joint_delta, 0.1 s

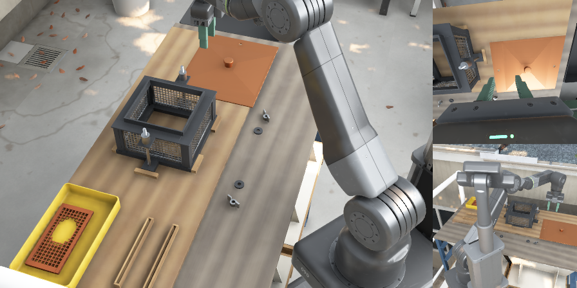R joints 85 48 45 0 87 -32, 54 -650 1025, 0 0 -100, -79 -61 0, 46. Torso joints 418. Camera 689 357 1894, -37 -57 -73, -83 55 -1

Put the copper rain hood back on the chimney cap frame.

R540530473498496460500
